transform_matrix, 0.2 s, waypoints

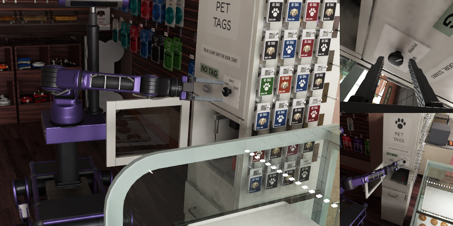R 598 460 1222, 28 96 -5, -36 16 92, 48. Camera 1954 -213 1634, -89 32 -32, 33 94 4
matrix: -0.890 -0.357 0.284 0.598 0.243 0.156 0.958 0.460 -0.386 0.921 -0.052 1.222; gripper: 0.048

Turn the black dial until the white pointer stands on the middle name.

matrix: -0.885 -0.365 0.290 0.601 0.248 0.160 0.956 0.471 -0.395 0.917 -0.051 1.221
